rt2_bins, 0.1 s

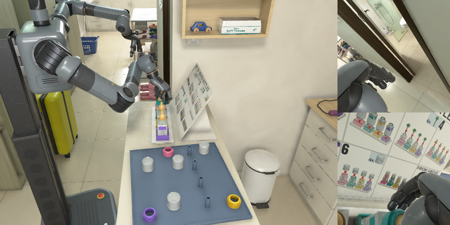R 557 10 973, -9 10 -99, 67 -73 -13, 39, tips 17 19 123, 26 70 123, 6 80 124, -14 42 57. L 518 424 1118, 0 0 -100, -64 -77 0, 96, tips 17 13 122, 29 -106 123, 6 -107 125, -18 -107 121. Camera 169 -1184 1627, 29 81 -51, 94 -34 0

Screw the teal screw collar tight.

0 128 128 132 128 128 128 133 128 125 128 128 131 128 128 130 128 128 128 128 128 128 128 128 128 128 0 128 128 128 128 128 128 128 128 128 128 128 128
